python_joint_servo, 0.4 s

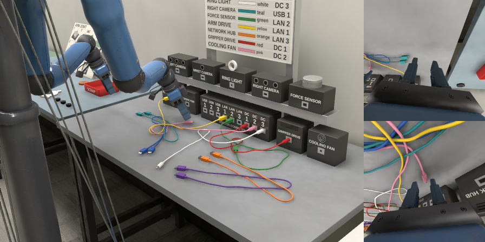R joints -36 21 67 -24 -81 76, 543 5 42, 33 -26 -91, 61 79 0, 30. L joints 29 -13 121 13 -93 -39, 391 328 116, 34 -8 -94, 23 97 0, 34. Torso joints 777. Base. Camera -462 -1209 654, 58 72 -38, 76 -64 -5
right.servo_j([-0.623, 0.361, 1.166, -0.424, -1.414, 1.324])
right.gripper.move(0.030)
left.servo_j([0.501, -0.223, 2.118, 0.230, -1.626, -0.685])
left.gripper.move(0.034)
torso.move(0.777)
base.move(0.000, 0.000, 0.000)

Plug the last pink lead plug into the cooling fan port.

right.servo_j([-0.620, 0.366, 1.083, -0.423, -1.321, 1.328])
